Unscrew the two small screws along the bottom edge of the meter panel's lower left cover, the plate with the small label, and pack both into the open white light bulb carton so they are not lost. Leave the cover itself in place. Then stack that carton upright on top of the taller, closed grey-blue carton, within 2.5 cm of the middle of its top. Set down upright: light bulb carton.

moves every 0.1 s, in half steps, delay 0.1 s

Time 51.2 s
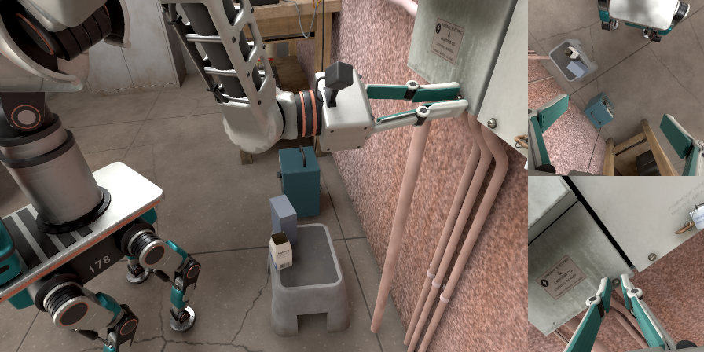C537 R560551353600500504503551414019e470475323 L441537495500600500426500567144e369471539

R500500500643500506500
R500502500643500506500e458542453
R500500500641500505500
R500500500641500505500
R500500500643500506500
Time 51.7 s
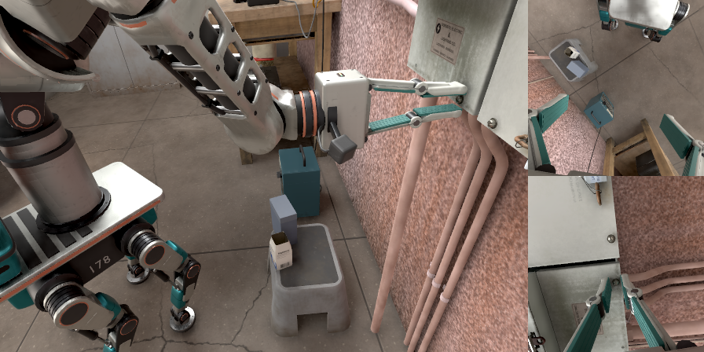C537 R560551353600500504500600500019e461484312 L441537495500600500426500567144e369471539

R500500500643500506500
R500500500643500506500
R500500500635500505500
R500500500597500504500
hold
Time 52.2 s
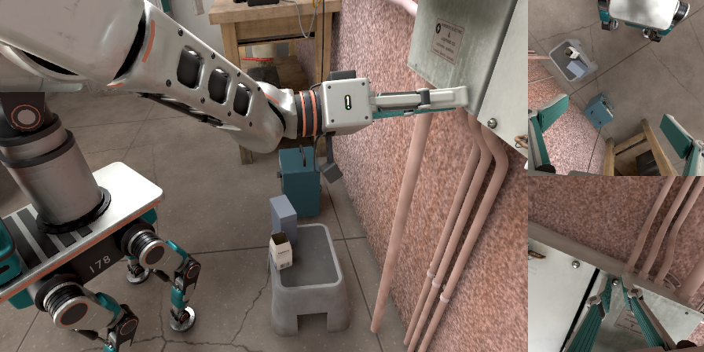C537 R560551353600500504497552585019e451497303 L441537495500600500426500567144e369471539

hold
hold
R500500500500500500500
R500500500500500500481
hold
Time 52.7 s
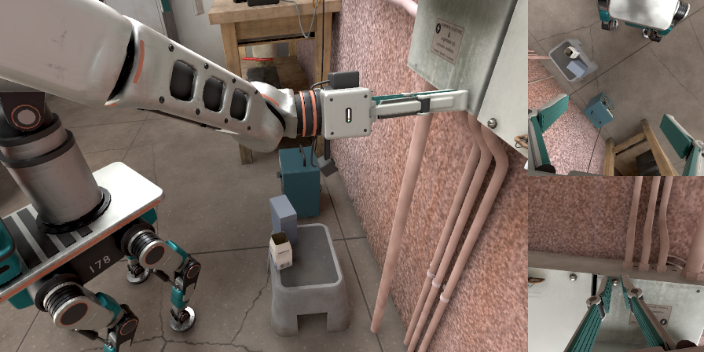C537 R560551353600500504496531595019e449500302 L441537495500600500426500567144e369471539

hold
R500500500
R500500500494500500500
R500500500454500498500
R500500500410500497500
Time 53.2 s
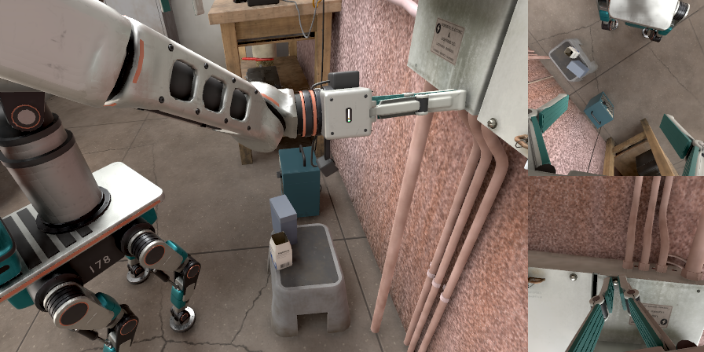C537 R560551353600500504496532595011e449500302 L441537495500600500426500567144e369471539

R500500500374500496500e546436536
R500500500361500496500
R500500500359500495500
R500500500359500495500
R500500500359500495500
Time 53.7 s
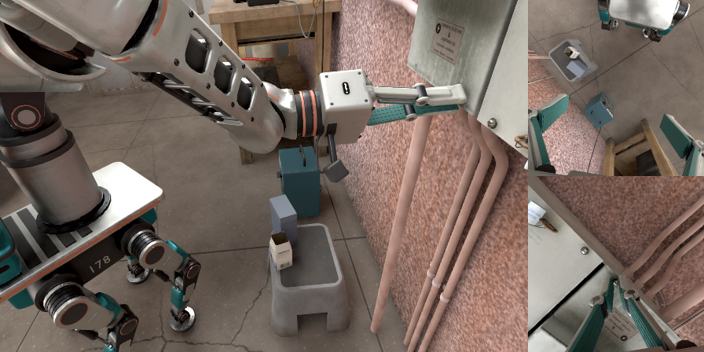C537 R560551353600500504498590543011e457489308 L441537495500600500426500567144e369471539

R500500500357500494500
R500500500357500494500
R500500500357500494500e548454556
R500500500356500496500
R500500500356500496500
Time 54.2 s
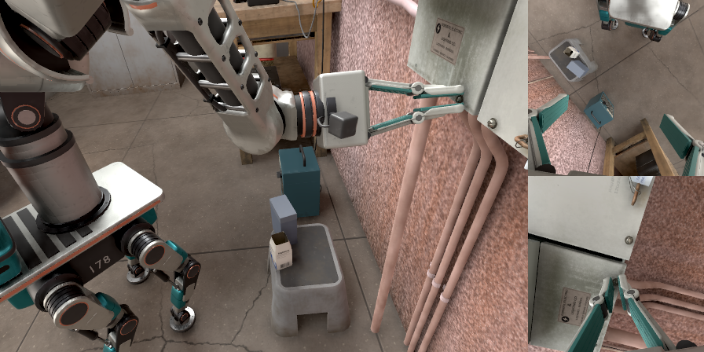C537 R560551353600500504502583445011e466479318 L441537495500600500426500567144e369471539

R500500500359500495500
R500500500359500495500
R500500500359500495500
R498500499356500496500e551470576
R498500499356500496500
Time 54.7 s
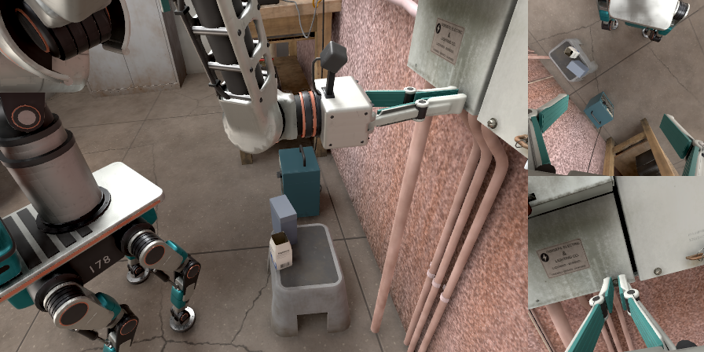C537 R560551353600500504504496400011e476472331 L441537495500600500426500567144e369471539

R496500500356500496500
R496500500358500497500
R494500500365500495500e547488587
R496500500403498498500
hold
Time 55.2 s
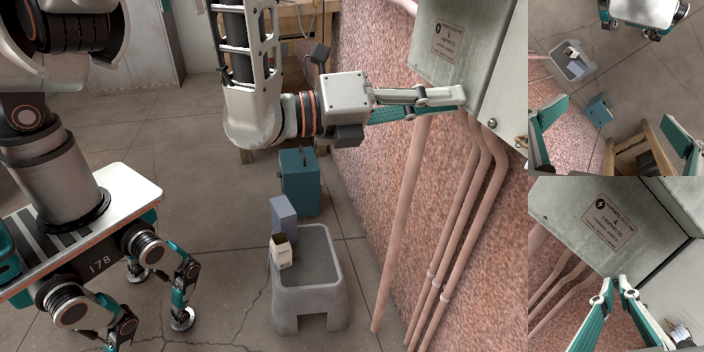C537 R559551353600500504502412452011e486467348 L441537495500600500426500567144e369471539

hold
hold
R496500500
hold
R496500500502500501510
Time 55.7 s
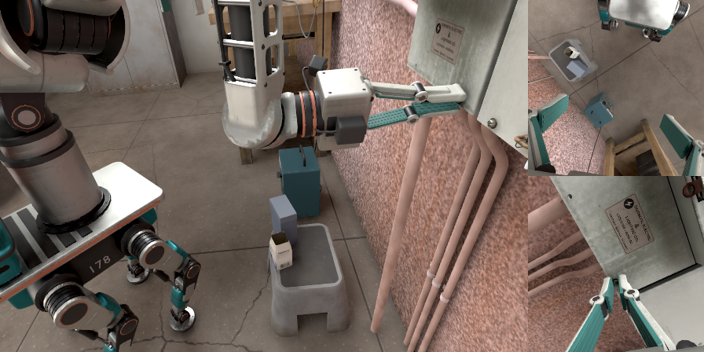C537 R559551353600500504501403474011e488467354 L441537495500600500426500567144e369471539

R497500501502500501508
R498500499525500501500
R503500499570500502500
R503500499612500503500
R502500501635500505500
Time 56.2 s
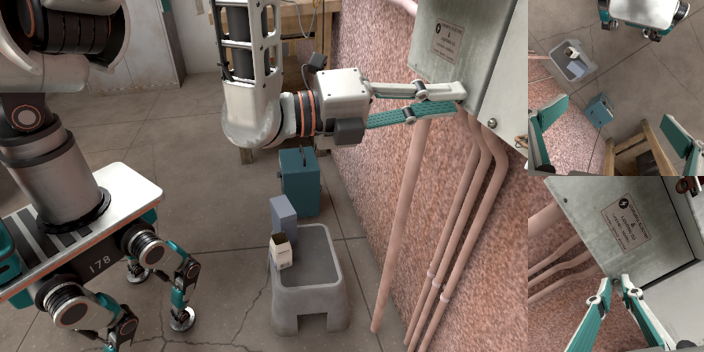C537 R559551353600500504502407462019e487467351 L441538495500600500426500567144e369471539

R502500501641500505500
R502500501643500506500e454520423
R500500500643500506500
R500500500643500506500
R498500499643500506500
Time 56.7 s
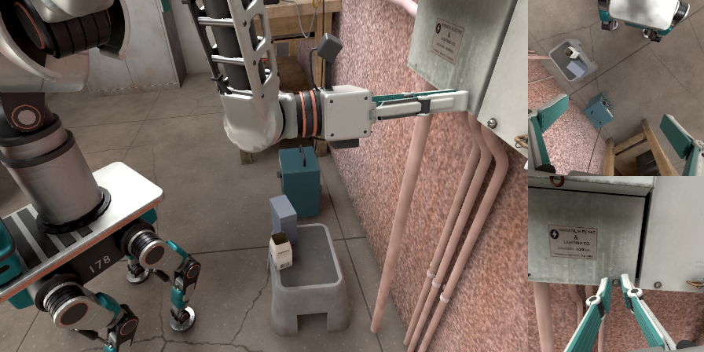C537 R560551353600500504504482402019e477470333 L441537495500600500426500567144e369471539

R500502500643500506500
R499500502641500505500
R499500502641500505500e456536446
R500500500641500505500
R500500500643500506500
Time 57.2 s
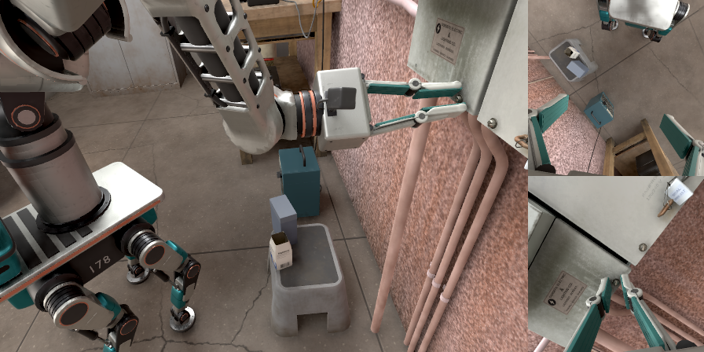C537 R559551353600500504503575434019e467478319 L441537495500600500426500567144e369471539

R500500500643500506500
R500500500643500506500
R500500500643500506500
R500500500643500506500
R500500500643500506500e454556462
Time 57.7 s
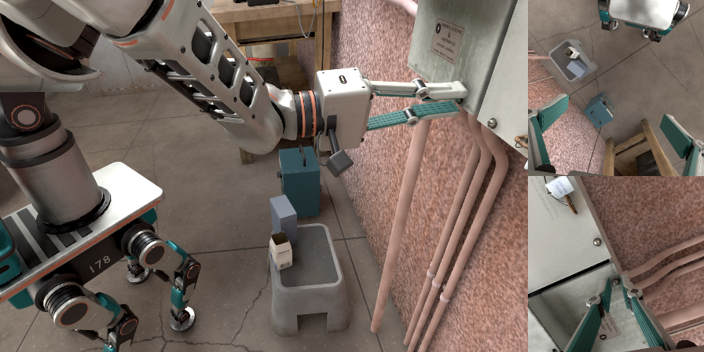C537 R559551353600500504499595530019e458488309 L441537495500600500426500567144e369471539

R500500500643500506500
R500500500618500505500
R500500500573500503500
R500500500532500501500
hold
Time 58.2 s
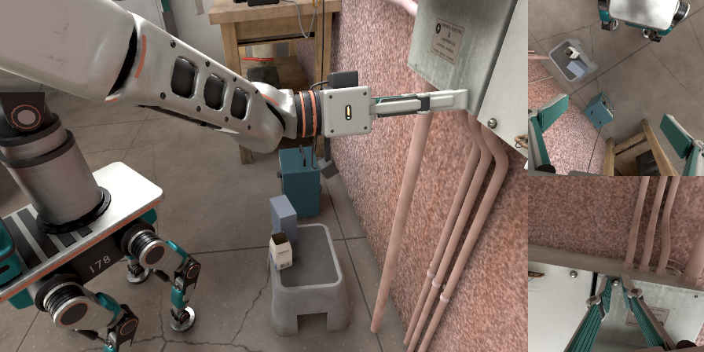C537 R560551353600500504496534594019e449499302 L441537495500600500426500567144e369471539

hold
hold
R500500500500500500481
hold
hold
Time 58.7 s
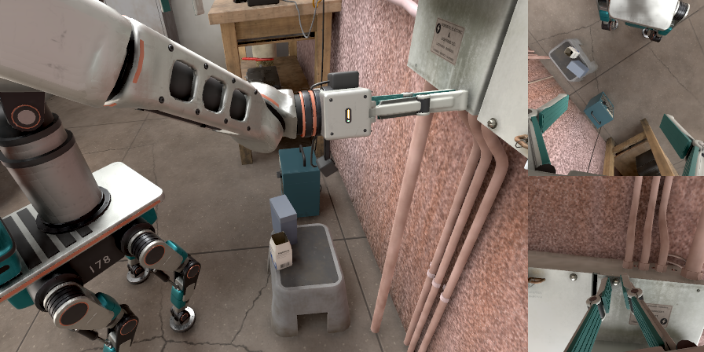C537 R560551353600500504496531595019e449500302 L441537495500600500426500567144e369471539

hold
hold
hold
R500500500475500499500
R500500500430500498500
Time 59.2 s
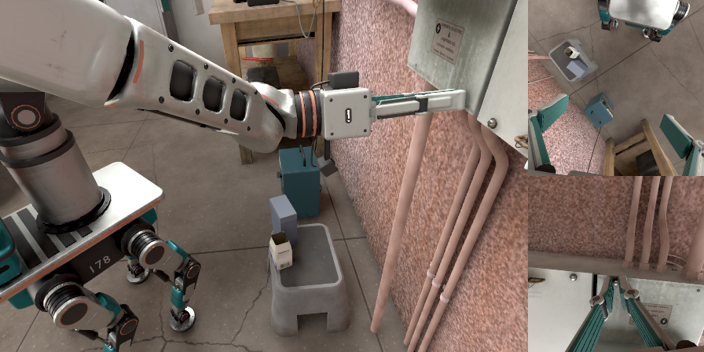C537 R560551353600500504496531595011e449500302 L441537495500600500426500567144e369471539

R500500500391500496500
R500500500367500496500
R500500500359500495500
R500500500357500494500
R500500500357500494500e550442548
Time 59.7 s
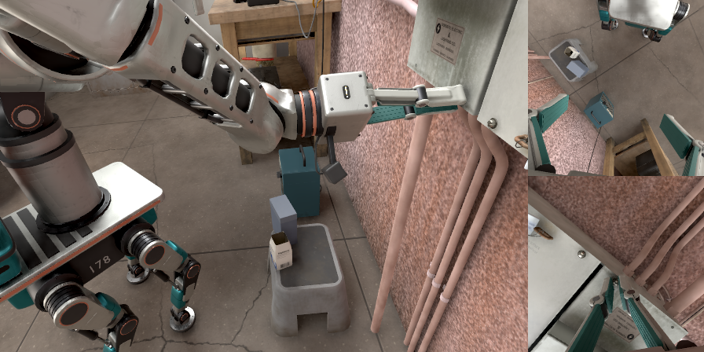C537 R560551353600500504498585552011e455490307 L441537495500600500426500567144e369471539

R500500500357500494500
R500500500356500496500
R500500500356500496500
R500500500359500495500
R500500500359500495500
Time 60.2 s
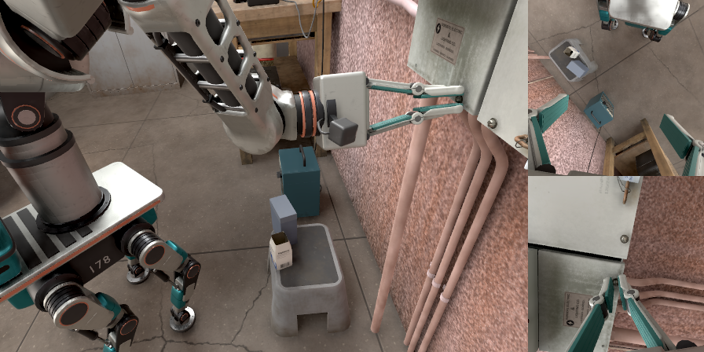C537 R559551353600500504502588453011e465479317 L441537495500600500426500567144e369471539

R500500500359500495500
R500500500357500494500e549464565
R500500500357500494500
R500500500357500494500
R500500500356500496500
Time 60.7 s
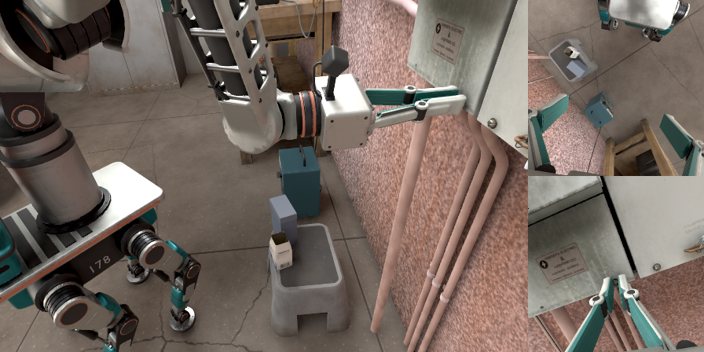C537 R559551353600500504504506400011e475472330 L441537495500600500426500567144e369471539

R500500500356500496500e551476583
R500500500356500496500
R500500500359500495500
R500500500384498496510
R500500500426498498508
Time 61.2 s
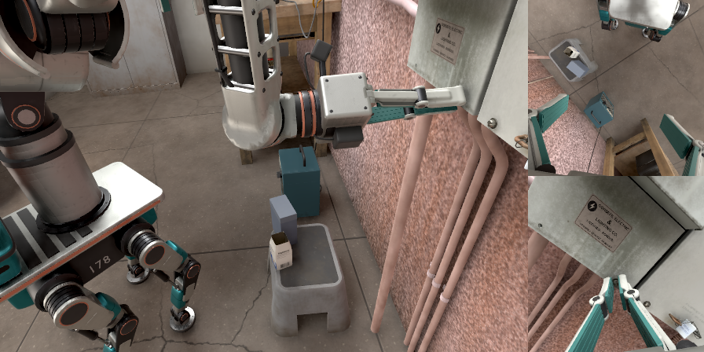C537 R559551353600500504502417444011e485468346 L441537495500600500426500567144e369471539

hold
hold
R498500499525500501500e493500489
R498500499570502502500
R498500499611502505500
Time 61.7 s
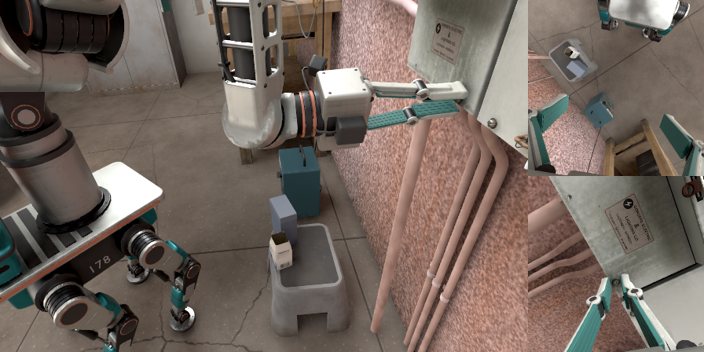C537 R559551353600500505501404471019e488467352 L441537495500600500426500567144e369471539

R500500500635500505500
R500500500641500505500
R499502502641500505500e454522423
R502500501641500505500
R499500502643500506500
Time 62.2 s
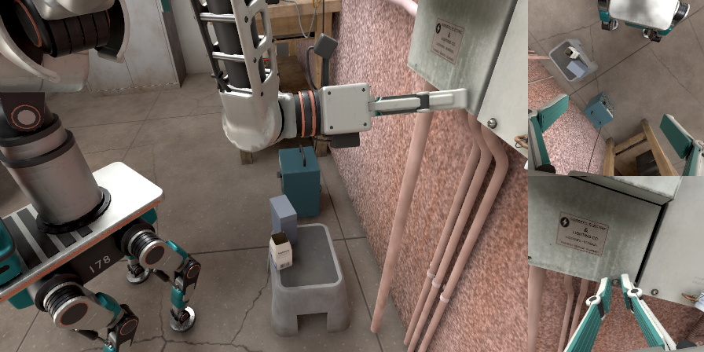C537 R559551353600500504504462408019e479470336 L441537495500600500426500567144e369471539

R500498500644500504500
R500500500643500506500
R500500500641500505500e456536441
R500500500641500505500
R500500500643500506500
